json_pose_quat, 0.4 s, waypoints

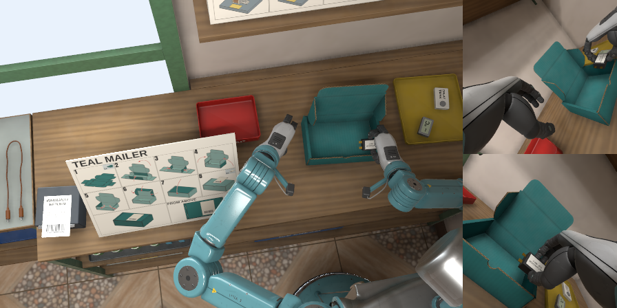R 529 -60 912, 40 -4 -92, 91 -9 40, 27, tips 15 27 124, 21 69 125, 4 70 125. L 563 194 989, 28 -20 -94, -76 55 -34, 47, tips 15 -16 124, 21 -78 125, 4 -78 125. Base. Camera 160 400 2196, 30 -5 -95, -17 -99 0
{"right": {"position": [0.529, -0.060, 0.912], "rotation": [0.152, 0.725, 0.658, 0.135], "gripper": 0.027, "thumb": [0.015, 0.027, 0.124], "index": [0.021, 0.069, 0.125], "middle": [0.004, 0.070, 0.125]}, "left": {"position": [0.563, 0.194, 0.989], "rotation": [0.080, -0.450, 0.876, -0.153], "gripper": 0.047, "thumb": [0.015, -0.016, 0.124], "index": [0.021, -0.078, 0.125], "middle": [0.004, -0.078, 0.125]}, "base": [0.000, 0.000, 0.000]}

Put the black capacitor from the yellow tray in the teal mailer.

{"right": {"position": [0.582, 0.059, 0.886], "rotation": [0.081, 0.736, 0.668, 0.072], "gripper": 0.012, "thumb": [0.017, 0.046, 0.118], "index": [0.021, 0.055, 0.121], "middle": [0.004, 0.063, 0.123]}, "left": {"rotation": [0.080, -0.450, 0.876, -0.154], "index": [0.021, -0.077, 0.125]}}
